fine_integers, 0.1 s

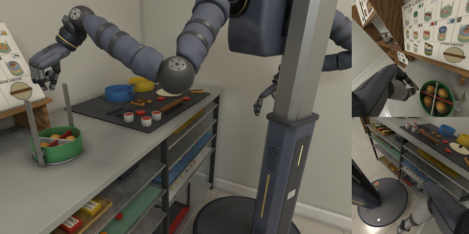R 119 -201 810, -38 7 -92, 63 74 -21, 96, tips 15 -12 123, 21 106 124, 4 106 125, -13 107 122, -28 104 102. L 233 722 1049, 20 4 -98, 2 -100 -4, 0, tips 15 -38 125, 16 -56 126, 6 -43 74, -10 -40 66, -22 -39 59. Base. Camera -576 800 1253, 77 -51 -39, -55 -84 0
11851,-20105,80996,-9977,-25605,1100,9600,1502,-1208,12305,2108,10570,12422,397,10637,12530,-1253,10676,12160,-2816,10442,10219,23336,72228,104878,-30859,-254,-3073,0,1528,-3785,12493,1605,-5562,12566,571,-4338,7414,-1017,-3993,6574,-2176,-3938,5935,0,0,0

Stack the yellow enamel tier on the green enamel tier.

11834,-20107,81003,-9979,-25605,1098,9600,1492,-1200,12307,2112,10562,12425,393,10631,12533,-1256,10666,12164,-2816,10434,10224,23290,72216,104894,-30871,-276,-2954,0,1515,-3792,12493,1632,-5504,12506,566,-4343,7428,-1022,-3985,6574,-2152,-3939,5937,-1,4,-1
